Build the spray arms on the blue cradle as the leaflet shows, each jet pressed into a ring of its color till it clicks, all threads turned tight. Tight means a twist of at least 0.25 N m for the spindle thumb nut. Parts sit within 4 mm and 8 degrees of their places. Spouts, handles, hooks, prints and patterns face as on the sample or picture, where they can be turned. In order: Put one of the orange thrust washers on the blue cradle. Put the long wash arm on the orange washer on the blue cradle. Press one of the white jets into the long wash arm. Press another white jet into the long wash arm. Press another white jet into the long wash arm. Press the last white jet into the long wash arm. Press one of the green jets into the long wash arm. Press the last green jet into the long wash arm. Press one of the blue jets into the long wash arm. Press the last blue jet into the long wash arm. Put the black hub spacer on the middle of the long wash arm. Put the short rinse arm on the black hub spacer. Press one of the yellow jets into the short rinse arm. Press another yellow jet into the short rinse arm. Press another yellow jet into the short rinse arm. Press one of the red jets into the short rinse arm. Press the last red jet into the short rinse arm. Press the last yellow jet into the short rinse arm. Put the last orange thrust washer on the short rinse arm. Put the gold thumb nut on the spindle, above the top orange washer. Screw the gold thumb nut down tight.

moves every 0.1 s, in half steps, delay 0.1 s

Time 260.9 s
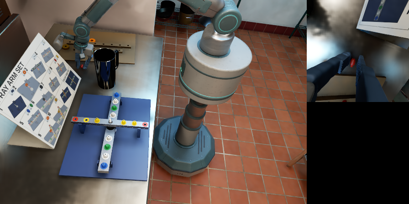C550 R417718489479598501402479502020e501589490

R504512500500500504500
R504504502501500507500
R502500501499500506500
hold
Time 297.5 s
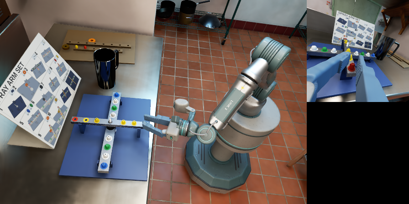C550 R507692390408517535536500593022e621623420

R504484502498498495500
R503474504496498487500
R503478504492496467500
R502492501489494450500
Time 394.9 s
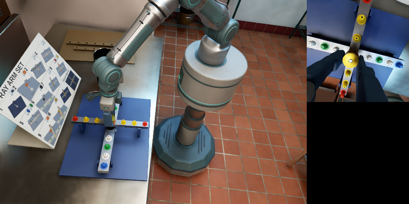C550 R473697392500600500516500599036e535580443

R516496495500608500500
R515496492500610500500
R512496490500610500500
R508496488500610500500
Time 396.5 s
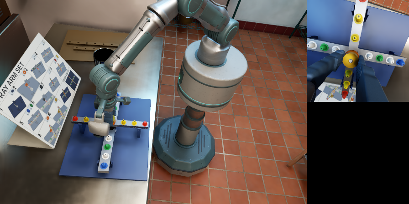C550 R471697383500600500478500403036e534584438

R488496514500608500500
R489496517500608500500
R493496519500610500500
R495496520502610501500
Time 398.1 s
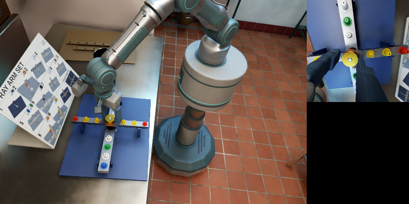C550 R468697390500600499410500543047e532583442

R501498498500486500500
R495496497500466500500
R495496493500440500500
R497496487500418500500
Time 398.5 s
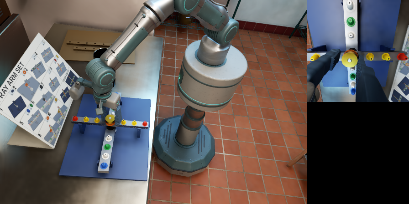C550 R467697389500600500404500528047e532584441

R504496484500402500500
R506498483500394500500
R510498485500390500500
R513496484499390502500
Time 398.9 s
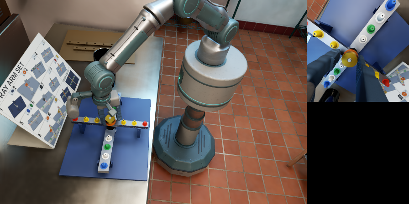C550 R467697385500600500410500457047e532586439

R517496488497392501500
R521496490498392499500
R521496495500390500500
R523498498500390500500
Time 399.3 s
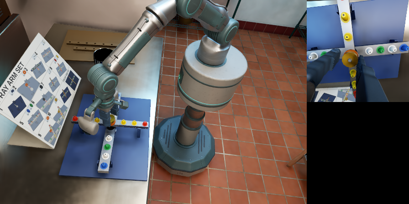C550 R470697383500600500459500409047e533585438

R523498503500392500500
R521496506500392500500
R521496511501390498500
R520496514501390498500
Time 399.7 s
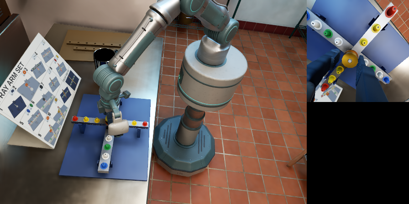C550 R475697383499600500546500411047e535583438

R516498517500390500500
R513496518500392500500
R510496521500392500500
R506498523501390498500
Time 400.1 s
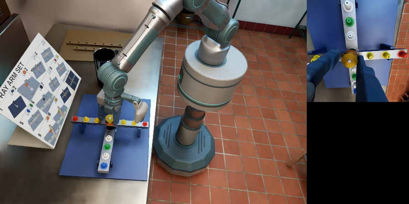C550 R477697386499600500596500471047e537580440

R500498522501390498500
R496496521500392500500
R495496520500392500500
R491496518500390500500
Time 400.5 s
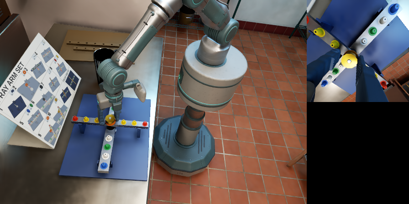C550 R477697391500600500587500549047e537578442

R486498515500390500500
R483498512500390500500
R483496507500394500500
R485496504499400502500
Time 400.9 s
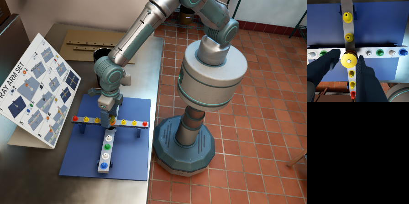C550 R473697393501600500525500597047e535579443

R489496499499416502500
R493498496499436502500
R497498496500462500500
R501498498500484500476
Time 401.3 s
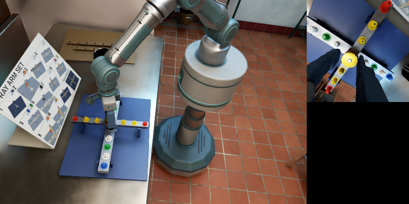C550 R471697393500600500473500596047e534580443

hold
hold
hold
hold
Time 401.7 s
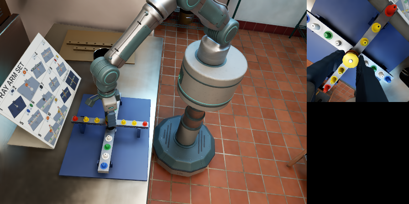C550 R471697392500600500466500594036e534581443

hold
R504496504500522500500
R508496506500546500500
R513496506502570501500
R516496504502590501500
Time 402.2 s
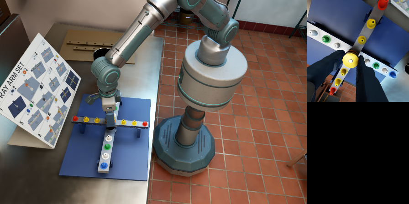C550 R472697392500600500487500599036e534581443

R518496500502604501500
R517496497500610500500
R516496495500612500500
R513496491500612500500
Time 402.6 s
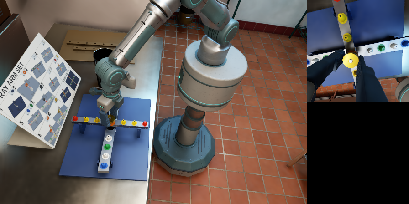C550 R475697391500600500559500581036e536579442

R510496489500614500500
R508496488500614500500
R505496487500612500500
R500496487500612500500
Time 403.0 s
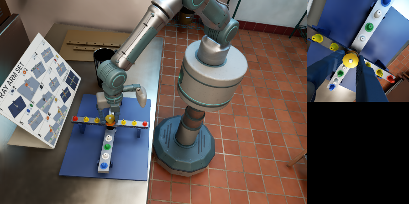C550 R477697388500600500599500512036e537579441

R497496487500612500500
R495496488499612502500
R491496491499608502500
R490496493499602502500
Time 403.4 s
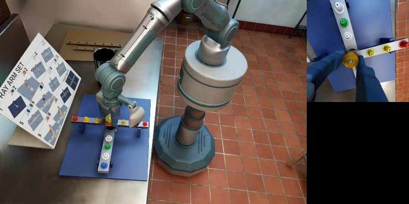C550 R476697385500600500578500437036e536581439

R490496497500582500500
R491496500502562501500
R493496501502552501500
R492496503502552501500
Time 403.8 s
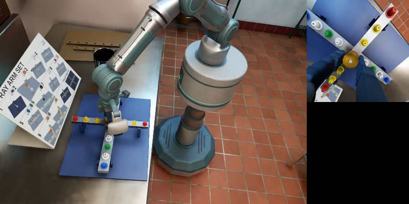C550 R474697383500600500537499407036e535583438

R492496503502552501500
R494498504501552503500
R493496505501554503500
R493496505502554501500
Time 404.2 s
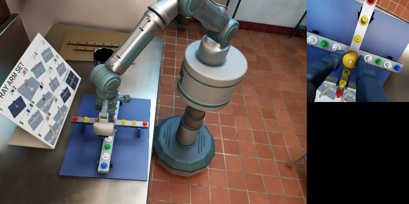C550 R472697383500600500497500400036e534584438

R492496507500554500500
R492496507500556500500
R493498510500558500500
R495498511502554501500
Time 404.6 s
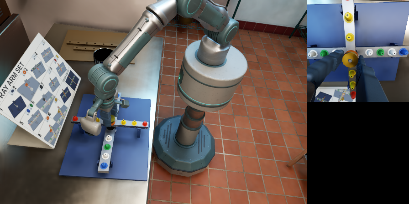C550 R470697383500600500461500408039e533585438

R500498509502536501500
hold
R504498506
hold
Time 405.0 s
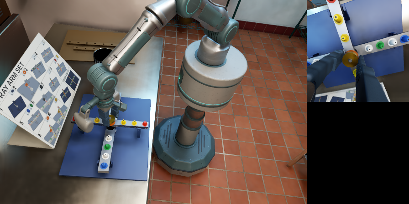C550 R469697384500600500444500417039e533585438

R504498506500502500510
R504498506500502500508
hold
hold
hold
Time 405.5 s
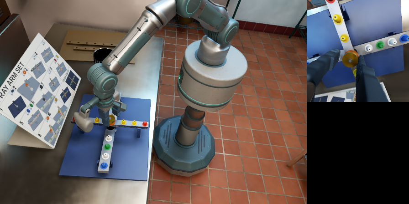C550 R469697383500600499443499418047e533585438

R503496504
R501492503
R502476501
R502458501
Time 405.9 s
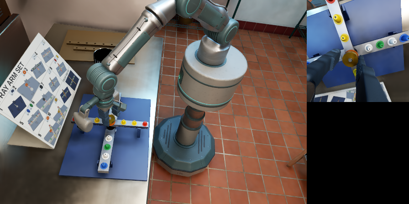C550 R469696384500600500443500418047e533585438

R504436502
R508424506500500500523
R519412516
R533410528
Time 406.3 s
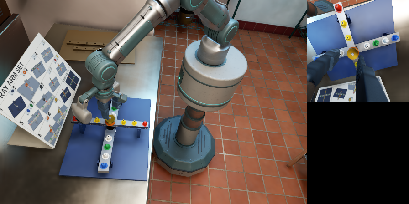C550 R470683384500600500443500418057e536580441

R549422540
R558442549
R556464548
R547478539
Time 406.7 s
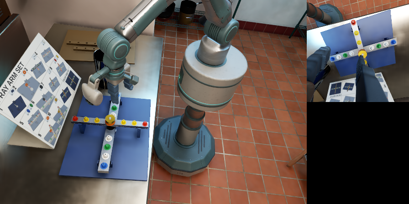C550 R478670391499600499443499418070e545567449

R535488529
R523490521
R514494512
R506496505
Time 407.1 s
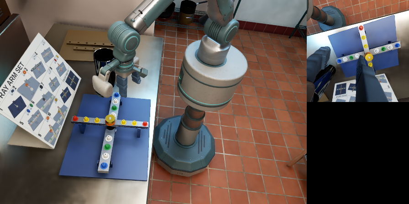C550 R486666398500600500443500418070e551561454

hold
hold
hold
hold
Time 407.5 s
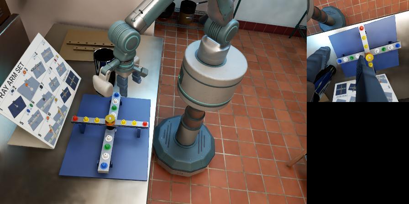C550 R486667398500600500443500418070e551560455

hold
hold
hold
hold
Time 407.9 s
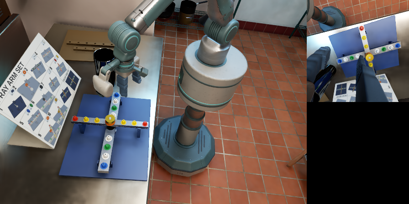C550 R486667398500600500443500418070e551561455

hold
hold
hold
hold
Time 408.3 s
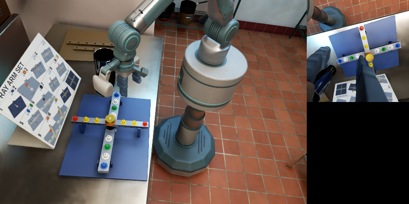C550 R486667398500600500443500418070e551561455

done
